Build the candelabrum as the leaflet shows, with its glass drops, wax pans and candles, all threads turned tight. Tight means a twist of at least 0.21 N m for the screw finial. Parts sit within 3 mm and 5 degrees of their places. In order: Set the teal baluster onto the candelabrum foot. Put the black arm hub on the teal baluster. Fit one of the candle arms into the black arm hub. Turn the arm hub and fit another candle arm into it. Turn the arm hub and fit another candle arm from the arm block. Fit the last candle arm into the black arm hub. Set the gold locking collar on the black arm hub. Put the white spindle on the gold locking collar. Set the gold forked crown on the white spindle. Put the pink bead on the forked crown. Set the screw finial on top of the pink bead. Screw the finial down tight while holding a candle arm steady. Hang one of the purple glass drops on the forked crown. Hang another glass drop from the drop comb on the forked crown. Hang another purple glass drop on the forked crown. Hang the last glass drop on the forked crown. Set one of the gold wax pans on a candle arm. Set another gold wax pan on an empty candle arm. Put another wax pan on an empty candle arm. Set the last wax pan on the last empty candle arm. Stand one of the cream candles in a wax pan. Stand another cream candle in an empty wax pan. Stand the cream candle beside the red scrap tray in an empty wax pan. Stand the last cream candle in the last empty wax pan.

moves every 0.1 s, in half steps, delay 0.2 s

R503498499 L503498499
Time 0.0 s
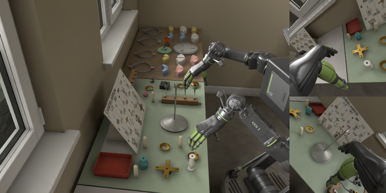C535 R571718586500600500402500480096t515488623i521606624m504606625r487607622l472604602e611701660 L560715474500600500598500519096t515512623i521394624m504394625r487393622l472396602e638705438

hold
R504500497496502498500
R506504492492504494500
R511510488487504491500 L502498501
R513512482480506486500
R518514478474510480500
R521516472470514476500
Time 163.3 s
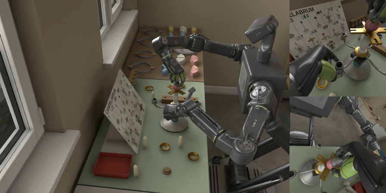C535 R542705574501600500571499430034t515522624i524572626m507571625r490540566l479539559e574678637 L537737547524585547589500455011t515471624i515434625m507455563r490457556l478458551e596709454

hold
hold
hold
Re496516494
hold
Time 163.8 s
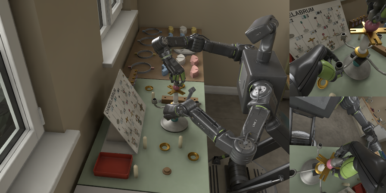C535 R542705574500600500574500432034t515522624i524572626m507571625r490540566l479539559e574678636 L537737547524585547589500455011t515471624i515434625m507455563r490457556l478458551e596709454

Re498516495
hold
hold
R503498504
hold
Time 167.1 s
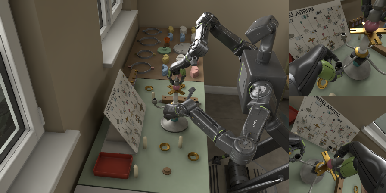C535 R542706575501600500403501523023t513528624i524566625m507565625r490542556l478542551e588649644 L537737547524585547589500455011t515471624i515434625m507455563r490457556l478458551e595709454

R503496499500504500500t500501500i500499500m500499500r500499500
R503496499500490500500t500498500i500502500m500502500
R503496499500456500500t500496500i500504500m500504500r500499500e501512538
R504498502500422500500t500496500i500505500m500504500
R503498504500402500500t500497500i500502500
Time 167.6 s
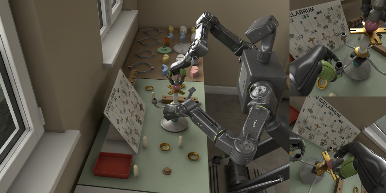C535 R542706575501600500401501516026t513526624i524567625m507567626r490541556l478542551e588650645 L537737547524585547589500455011t515471624i515434625m507455563r490457556l478458551e595709454

R500500504500396500500m500502500r500500502l500499501e493560572
R500498504500400500500t501499500r500499504
R501498503500404500500t502499500i500501500l501498505
R502500501500404500500i500501500r500499506l501499504
R500500500498404499500t501500500l501498504
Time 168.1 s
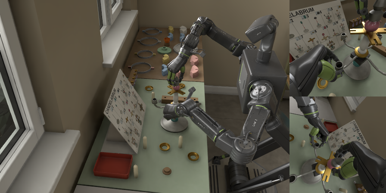C535 R542706575501600501420501440033t513523624i524570625m507571626r490541558l478541552e587662662 L537737547524585547589500455011t515471624i515434625m507455563r490457556l478458551e596709454

R502498501500402500500r500500504l500499504
R502498501499398502500r500500502
R502498501499394502500r500500502
R502500501500392500500l500501501
R503498499500400500500
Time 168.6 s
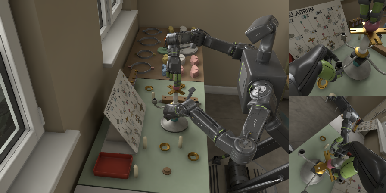C535 R542706575501600500509500400034t515522624i524571625m507571626r490540565l478539559e579679658 L537737547524585547589500455011t515471624i515434625m507455563r490457556l478458551e596709454

R503498499499414502500
R504498502501444503500
R504498504502476501500
hold
Lt502486496i502513497
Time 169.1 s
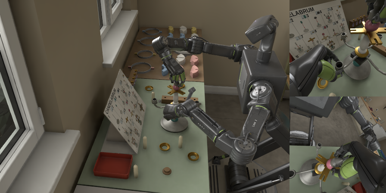C535 R542706574500600500573499432034t515522624i524571625m507571626r490540566l478539559e573682636 L537737547524585547589500455011t515471624i515434625m507455563r490457556l478458551e596709454

R502498501
hold
hold
hold
hold
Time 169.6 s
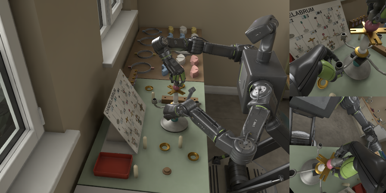C535 R542706574500600500574500432034t515522624i524571625m507571626r490540566l478539559e573681635 L537737547524585547589500455011t515471624i516434625m507455563r490457556l478458551e596709454

Lt501487497
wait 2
Lt501489497i501511497
Li501510497
Rt500505500i500496500m500494500 Lt501491498i501509498
R503498504500504500500 Lt501492498i501508498
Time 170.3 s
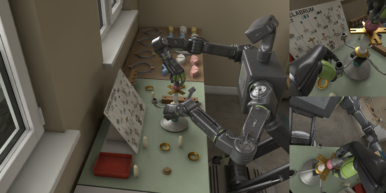C535 R542706574500600500573500432034t515522624i524571625m507571626r490540566l478539559e573681635 L537737547524585547589500455011t515471624i515434625m507455563r490457556l478458551e596709454

R503498504500506500500i500496500m500494500e503494508
R502498501499506502500t500501500i500496500m500494500
R502498501499514502500i500501500m500498499 Li501508498
R503498504500534500500t501506499i499498500m499497499r500500499
R502498505500560500500t501512497i499496499m499496497r500500497l501500498
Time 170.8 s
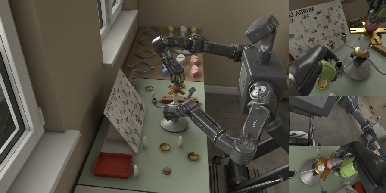C535 R542706574500600500570500429025t515525624i524567625m507565626r490540566l478539559e574681637 L537737547524585547589500455012t516471624i515434625m507455563r490457556l478458551e596709454

R503498504500584500500t502515496i499494498m499493497e519498586
R503498504500602500500m500493497r500500497l501500497
R505496503499606502500i499493499m500492498r500500497
R505496503497604501500i499493499r500500497l500500498
R504496500497600501500r500500497l500500498e538434544 Lt500491498i501509498
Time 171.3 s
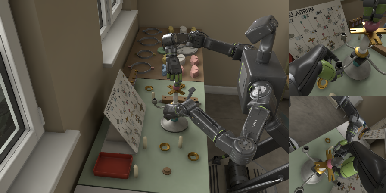C535 R542706575500600501517501401023t514528624i524567625m506565625r490540563l479539557e577680654 L537737547524585547589500455012t515471624i515434625m507455563r490457556l478458551e595709454

R504496500500598500500r500500497l500501498
R506496501500596500500
R504498500499596502500r500501498l500501498
R504498500500598500500e517426453
R504498500500604500500 Lt500492498i501508498
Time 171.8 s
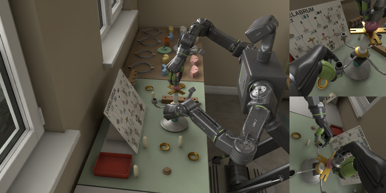C535 R542706575501600500425501434023t513528624i524566625m506564626r490540559l479540554e586665664 L537737547524585547589500455012t515471624i515434625m507455563r490457556l478458551e596709454

R505496498502602501500r499501499l500501498 Lt501493498
R505496498502590501500e503454414 Lr500500501
R503496499502564501500
R503496499502530501500t504514497r500501499 Lt501491498i502509498
Lt501489497i502511497
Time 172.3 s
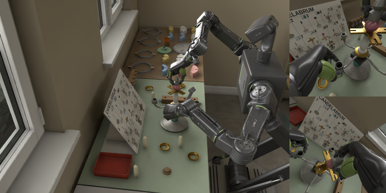C535 R542706575501600500401501515023t513528624i524566625m506564626r490541557l478542551e589649648 L537737547524585547589500455012t515472624i515434625m507455563r490457556l478458551e596709454

Lt501488497r500500499
Li502512497
Rt503512497m500493497r500501500 Lt501486496i502513496
R503498499500502500500t502506499i500497499m500497499
R503498499500504500500t500499500i500501500m500501500r500499500
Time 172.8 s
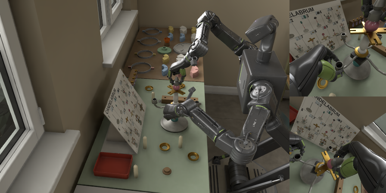C535 R542706575501600500403501522023t514528624i524566625m506564626r490542556l478542551e589647644 L537737547524585547589500455012t515471624i516434625m507455563r490457556l478458551e595709454

R503498499500480500500t500497500i500503500m500503500r500499500
R502498501500444500500t500496500i500505500m500504500 Lt501485496i502514496
R503498504500414500500t501495500i500505500m500506499r500499502l500499501e498536575
R502498505500400500500t501497500i500502500r500499506l501498505
R501498503500398500500m500503500r500499505l500499504
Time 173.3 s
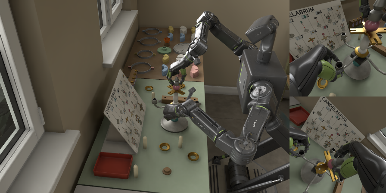C535 R542706575502600500400502496030t513524624i524570625m506568626r490542556l478542551e589649648 L537737547524585547589500455011t515471624i516434625m507455563r490457556l478458551e595709454

R501498503499400502500t501500500m501500500l500499503
R500498500497404501500r500500502l500500502
R500498500500404500500m500499500r500500502
R501498503500404500500r500500502l500500502
R501498503500400500500r500500502
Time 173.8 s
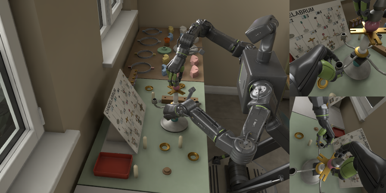C535 R542706575501600500436501423035t514522624i524571625m507572625r490540562l478540556e586666664 L537737547524585547589500455011t515471624i516434625m507455563r490457556l478458551e596709454

R502500501499396502500r500500502l500500502
R503500499499392502500r500500502
R502498501499394502500
R504498500500404500500l501500501e480496402
R504498500502422501500
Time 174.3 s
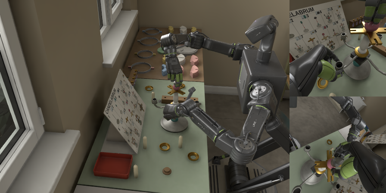C535 R542706575501600500535500406034t515522624i524571625m506571625r490540565l478540558e577681653 L537737547524585547589500455011t515471624i516434625m507455563r490457556l478458551e596709454

R504496502501454503500l501499501
hold
Lt501486496i501513496
hold
Rt500505500i500495500m500495500
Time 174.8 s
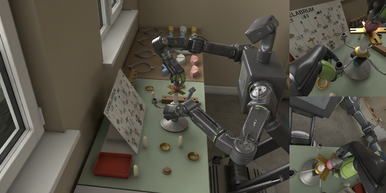C535 R542706574500600500573500432034t515522624i524571625m506571625r490540566l479539560e573680636 L537737547524585547589500455011t515471624i516434625m507455563r490457556l478458551e595709454

R502498501500502500500
R502498501500506500500t500505500i500495500m500495500
R501498503500508500500t500504500i500495500m500495500 Lt501487497i502512497
R503500504500510500500t500499500i500499500m500495500
R503500504500530500500t500501500i500498500m500499500
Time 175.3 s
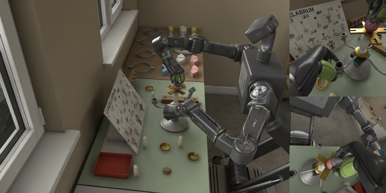C535 R542706574500600500571500430026t515526624i524567626m506566625r490540566l479539560e574680636 L537737547524585547589500455011t515471624i515434625m507455563r490457556l478458551e596709454

R501500503502554501500t501507499i499496499m500498499l500500499 Lt501488497
R502498505502580501500t502514497i499494498m500496498r500500497l500500497e518496583 Lt501490497i502511497
R503498504500600500500t502516496i499492498m500493497 Lt500491498i501509498
R504498504497606501500r500500497l501500497 Lt500492498
R505496503497604501500t503513496r500500497l501501497e536460570
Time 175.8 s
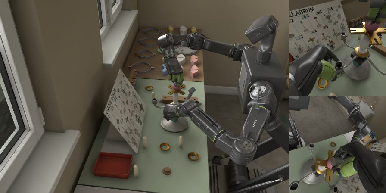C535 R542706575500600502531501405023t514528624i524566626m506565626r490540564l479539558e575681648 L537737547524585547589500455011t515471624i515434625m507455563r490457556l478458551e595709454

R504496502499602502500e541432548 Lt501492498i501508498
R504496500500598500500i498492497r500500497l500500498 Lt501493498
R506496501500596500500r500500497l500500498e533422501 Li501507498m500500501r500500501
R504496500499596502500 Li501507499l501501501
R504496500499598502500 Lt501490498i502509498
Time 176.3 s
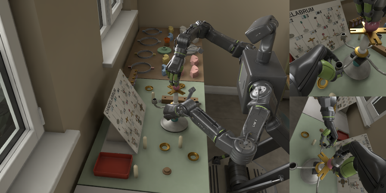C535 R542706575502600501441502420022t513528624i524566625m506565625r491540560l479540554e585668664 L537737547524585547589500455012t515471624i515434625m507455563r490457556l478458551e596709454

R504496500500604500500t505514496i498492498r499501498l500501499e515428436 Lt501487497i502513497
R504496500500602500500 Lt501488497m500500499r500500499l500499499
R504496500502592501500 Lt501490497i501510497
R503496499502570501500i499492498r500501499l500501499e505468428 Lt500492498i501508498
R503496499500536500500 Lt500494498i501507498
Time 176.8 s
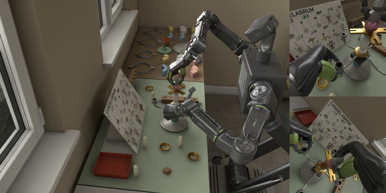C535 R542707575501600500400501498022t514528624i524566625m506565625r490541557l479541552e590650652 L537737547524585547589500455011t515471624i515434625m507455563r490457557l478458551e596709454

R503496499500512500500 Lt500493498m500500501l501501501
Rr500502499 Lt501492498i502509498
Lt501489497i502511497
Rt502508498i499495499m500496498r500501500 Lt501485496i502514496
R503496499500502500500t500501500i500499500m500499500r500499500 Lm500500499l500499500
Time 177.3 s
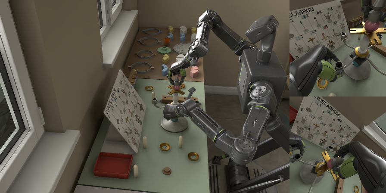C535 R542707575501600500403501523022t514528624i524566625m506564625r490542556l478542551e591645643 L537737547524585547589500455012t515472624i515434625m507455564r490457556l478459551e595709454

R503496499500492500500t500498500i500502500m500502500
R503496499500458500500t500496500i500504500m500504500r500499500
R502496501500426500500t501496500i500504500m500504500
R503498504500404500500e494546582
R503500504500396500500t500499500m500503500r500499502l500499501 Lt501487497i502513497
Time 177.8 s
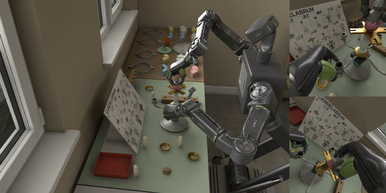C535 R542706575501600500400501503029t514524624i524569625m506568625r490542556l478542551e590647646 L537737547524585547589500455011t515471624i515434625m507455563r490457556l478458551e595709454

R501498503500400500500t501500500r500498503
R499498502500404500500r500499505l501498505
R499498502498404499500l501499504 Lt501490497i501511497l500500499
R501498503498404499500i499501500r500500503 Lt501493498i501507498
R502498501499402502500r500500502l500500502 Lt501495499i501505499m500500501l500501500
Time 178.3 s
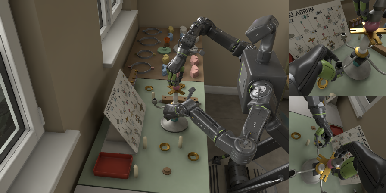C535 R542706575501600501437502422033t515523624i524571626m506571625r490540560l479540554e587663663 L537737547524585547589500455011t515471624i515434626m507455563r490457556l478458551e596709454

R503500499499398502500r500500502 Lt501495499m500500502r500501502l501501502
R502500501499394502500r500500502l500500502 Lt501493498i501507498m500500503
R502498501499390502500r500500502l500500502 Li501508498m500500501
R504498502500398500500r500500502e474502400
R504498500502412501500r500500502l500500501 Lt500489497i501511497r500499499l500500499
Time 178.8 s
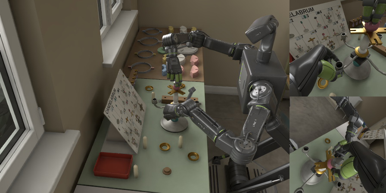C535 R542706575501600500527500404034t515523624i523572626m506571625r490540564l479539558e578680655 L537737547524585547589500455012t515471624i515434625m507455565r490458558l478459552e596709454

R504498502501442503500l500500501 Lt501486496i502514496m500500499l500499499
R504498502501474503500 Lr500499498
Lt501486496m500500498
Ll500500499
Ri500498500m500498500 Li502514496
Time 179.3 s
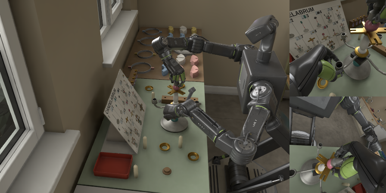C535 R542706574500600500574500433034t515523624i523572626m506571625r490540566l478539559e574680636 L537737547524585547589500455011t515471624i515434625m507455564r490457557l478458552e595709454

R502498501500504500500t500504500i500494500m500495500
R502498501500506500500m500495500
R503498504500506500500t500504500i500494500m500495500
R503498504500506500500t500503501i500499500m500495500
R503498504500522500500t500499500m500495499
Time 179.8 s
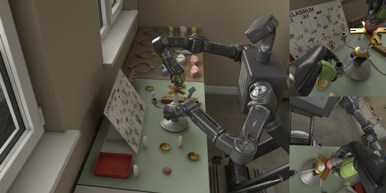C535 R542706574500600500572500431027t515525624i523568626m506567625r490540566l478539559e574680636 L537737547524585547589500455011t515471624i515434625m507455563r490457556l478458551e596709454

R501500503500544500500t501504499i500496499m500498499
R503500504500570500500t501510497i499493498m500497498r500500497l501500498e512502573
R502498505500594500500t502515496i499491497m500494497
R502498505500606500500i499492498r500500497l501500497e534478593
R503498504499606502500r500500497
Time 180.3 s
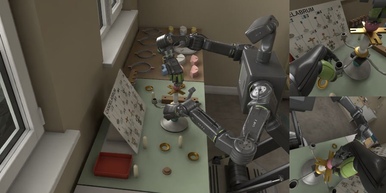C535 R542706574500600501547501412024t515526624i524566626m506565625r490540565l478539559e575681646 L537737547524585547589500455011t515471624i516434625m507455563r490457556l478458551e595709454

R505496503499602502500t503512497l501500498e541440557
R504496502497598501500r500500497l500500498
R504498502497594501500r500500497l500500498e537422512
R506496501499592502500
R506496501500592500500r500501497l500501498
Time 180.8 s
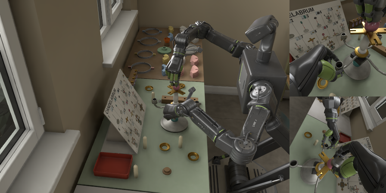C535 R542706575501600501455501411023t514527624i524566626m506565625r491540561l479540555e585669664 L537737547524585547589500455011t515471624i516434625m507455563r490457556l478458551e596709454

R504498500500598500500
R504498500500604500500e516428420
R504496500502598501500t504513497r499501499l500501498
R504496500502586501500
R503496499502556501500
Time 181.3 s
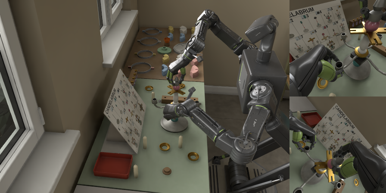C535 R542707575502600499402502480023t514527624i524565626m506565625r491541557l479540553e591649654 L537737547524585547589500455011t515471624i516434625m507455563r490457556l478458551e596709454

R503496499502524501500i498492498r500502499
hold
hold
R503496499500502500500t503509498i499495499m500496499
R503498499500498500500t501502500i500499500m500499500r500499500
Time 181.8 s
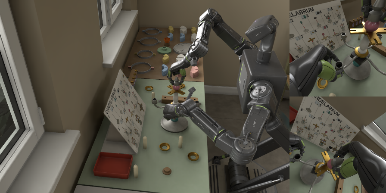C535 R542707575501600500403501523023t514527624i524565626m506565625r490543556l478541551e592644642 L537737547524585547589500455011t515471624i516434625m507455563r490457556l478458551e595709454

R503498499500470500500t500498500i500501500m500501500e502506528
R502498501500434500500t500496500i500503500m500504500
R504498502500408500500t500496500i500504500m500504500
R503498504500398500500e489558584
R500498504500400500500t500499500i500503500m500502500r500500501l500500501
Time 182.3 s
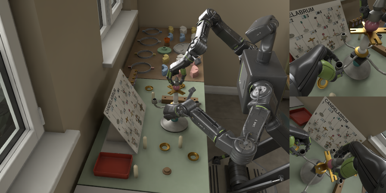C535 R542707575501600500400501491029t514524624i524568626m506568625r490542556l478541551e591646648 L537737547524585547589500455011t515471624i516434625m507455563r490457556l478458551e595709454

R501498503498406499500m500502500r500498503l500499501
R501498503498408499500t501500500r500499506l500498505
R501498503499408502500r500499504l500499504
R501500503499406502500r500500503
R502500501500402500500r500500502l501500504
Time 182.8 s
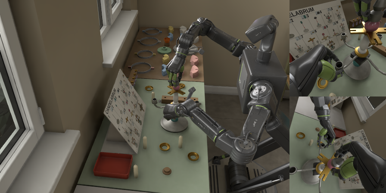C535 R542706575502600500446501416034t514522624i524572626m506571625r490541560l478540554e587664664 L537737547524585547589500455011t515471624i516434625m507455563r490457556l478458551e596709454

R501498498500396500500l501499504
R501498498499392502500r500500502l501499503
R502500501499394502500r500500502e470514404
R504498502501406503500r500500502l500500501
R504496502501424503500r500500502
